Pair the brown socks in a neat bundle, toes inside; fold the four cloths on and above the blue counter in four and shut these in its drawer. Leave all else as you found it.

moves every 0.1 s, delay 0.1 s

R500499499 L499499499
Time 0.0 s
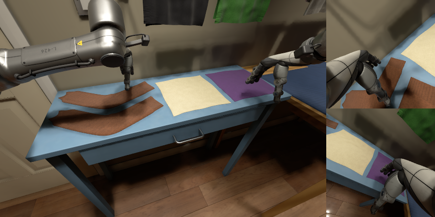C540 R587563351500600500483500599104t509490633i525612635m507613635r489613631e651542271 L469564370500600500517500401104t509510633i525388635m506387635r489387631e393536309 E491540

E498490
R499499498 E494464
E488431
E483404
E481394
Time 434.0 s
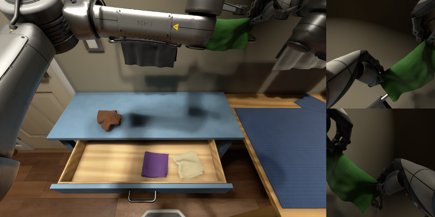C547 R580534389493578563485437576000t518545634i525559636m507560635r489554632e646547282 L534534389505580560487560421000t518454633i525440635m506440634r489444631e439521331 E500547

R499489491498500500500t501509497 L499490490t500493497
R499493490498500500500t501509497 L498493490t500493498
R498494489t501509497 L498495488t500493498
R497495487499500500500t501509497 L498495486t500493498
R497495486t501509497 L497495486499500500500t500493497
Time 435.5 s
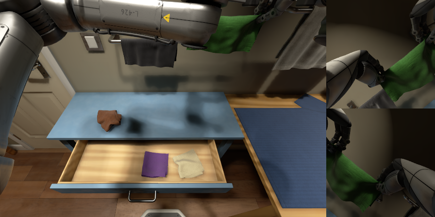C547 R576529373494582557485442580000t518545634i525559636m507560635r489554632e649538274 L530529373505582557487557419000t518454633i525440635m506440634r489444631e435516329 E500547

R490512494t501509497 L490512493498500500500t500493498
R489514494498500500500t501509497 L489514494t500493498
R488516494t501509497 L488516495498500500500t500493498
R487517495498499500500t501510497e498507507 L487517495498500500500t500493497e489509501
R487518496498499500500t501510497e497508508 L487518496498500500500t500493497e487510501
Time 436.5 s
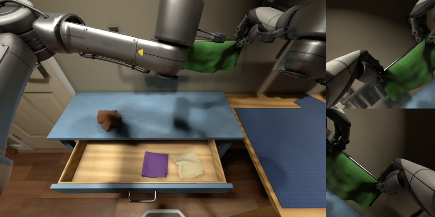C547 R565547370493585552485447584000t518545634i525559636m507560635r489554632e647546281 L519547369506585552487553416000t518454633i525440635m506440634r489444631e424526330 E500547

R485520499t501510497 L486520500499500500500t500493497e488513499
R484521500499500500500t501510497 L484521500498500500500t500493497
R484522501t501510497 L483523500t500493497
R483523501499500499500t501510496 L483523501t500493498
R483524501499500499500t501510496 L484524502499500500500t500493498
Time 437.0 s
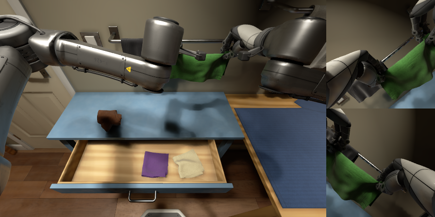C547 R558559370493586551486448584000t518545634i525559636m507560635r489554632e643555288 L511559370505586551487551415000t518454633i525440635m506441634r489444631e417533329 E500547

R483524502499500500500t501510496 L484524502t500493498
R485524502499500500500t501510497 L484524502t500493497e484515496
R485524502t501510497 L485524502t500493497e484515496
R486524502t501510497 L485524502t500493497e487516495
R486524502t501510496 L486524502499500500500t500493498e487516495
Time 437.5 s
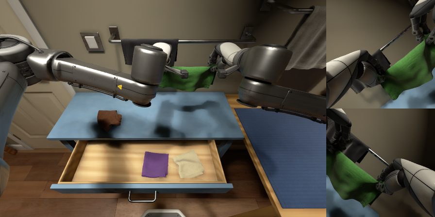C547 R550573372493586550485450585000t518545634i525559636m507560635r489554632e637566294 L503573371505586550487550414000t518454633i525440635m506440634r489444631e409542327 E500547

R488523502t501510496 L488523502t500493498e490515495
R490521503t501510496 L490522502t500493498e491515497
R491520503t501510497 L491521503t500493497e492516496
R491522503t501510497 L492521504t500493497e493517496
R492522504t501510497 L492522505t500493497e493516496
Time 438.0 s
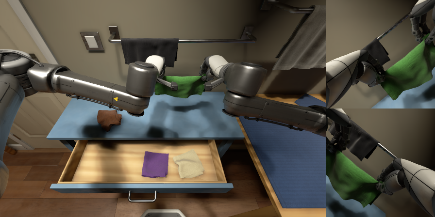C547 R545585374493587550485450585000t518545634i525559636m507560635r489554632e633577297 L498585373505587549487549414000t518454633i525440635m506440634r489444631e403550325 E500547

R492523505t501510496 L492524505t500493497e493514496
R493523506t501510496 L492523506t500493497e494514496
R493522506t501510496 L493522506t500493498e494514496
R494522507t501510497 L494522506t500493498e495516496
R494521507t501510497 L493522507t500493498e498513497
